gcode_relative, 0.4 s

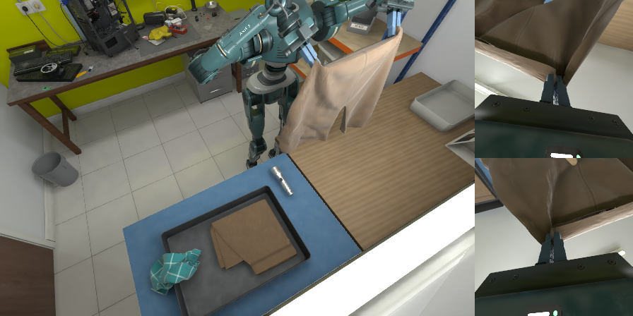R 443 -169 589, 70 33 -64, -24 94 23, 3. L 441 151 598, 69 -36 -63, 27 93 -24, 4. Base. Camera 905 -645 1021, -50 21 -84, 44 90 -4

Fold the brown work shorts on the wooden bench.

T1 G91 G1 X0.7 Y-0.1 Z-4.0 A-0.8 B3.6 C-0.3 S0.0
T2 G91 G1 X1.4 Y-0.6 Z-3.8 A0.7 B3.4 C0.4 S0.0
